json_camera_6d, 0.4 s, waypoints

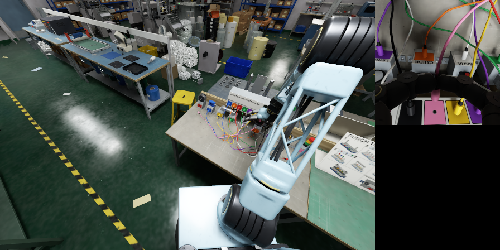R 544 -14 956, 6 43 90, -85 -45 27, 0, tips 0 -14 158, 30 102 172, 0 9 160, -30 102 172. Base. Camera 902, 0 -65 -76
{"arm": {"position": [0.544, -0.014, 0.956], "rotation": [-0.523, 0.781, -0.341, -0.850, -0.450, 0.273], "gripper": 0.000, "thumb": [0.000, -0.014, 0.158], "index": [0.030, 0.102, 0.172], "middle": [0.000, 0.009, 0.160], "ring": [-0.030, 0.102, 0.172]}, "base": [0.000, 0.000, 0.000]}

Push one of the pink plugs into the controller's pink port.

{"arm": {"position": [0.556, -0.023, 0.970], "rotation": [-0.523, 0.785, -0.334, -0.850, -0.451, 0.272], "gripper": 0.000, "thumb": [0.000, -0.011, 0.156], "index": [0.030, 0.102, 0.172], "middle": [0.000, 0.004, 0.158], "ring": [-0.030, 0.102, 0.172]}, "base": [0.000, 0.000, 0.001]}
